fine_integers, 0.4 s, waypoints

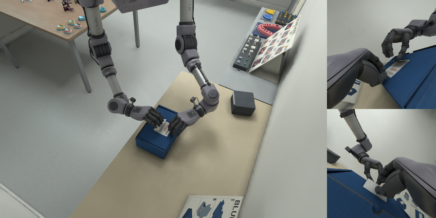R 424 -111 110, 63 51 -58, 45 37 81, 18, tips 16 31 124, 22 64 125, 5 64 125, -12 64 121, -32 65 110. L 483 -66 92, 6 -64 -77, -8 76 -64, 3, tips 21 -44 121, 22 -62 125, 5 -62 125, -12 -62 121, -31 -62 109. Base. Camera 928 -381 944, -53 31 -79, 47 88 3
42363,-11113,10984,10653,22528,11519,1810,1580,3076,12425,2196,6387,12523,500,6384,12541,-1230,6415,12140,-3182,6500,10967,48325,-6573,9157,-1504,29212,-10586,317,2090,-4398,12076,2181,-6228,12523,500,-6202,12518,-1211,-6203,12144,-3128,-6238,10944,0,0,0

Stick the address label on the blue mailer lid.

41037,-11810,11057,11287,22112,11176,3239,1465,1848,12457,2196,6587,12522,500,6756,12543,-1236,6676,12141,-3203,6800,10968,47932,-6536,8530,-1516,29236,-10541,0,1975,-6887,10709,2048,-4238,11690,500,-5213,12031,-1122,-5718,12139,-3057,-5875,10943,1,10,0
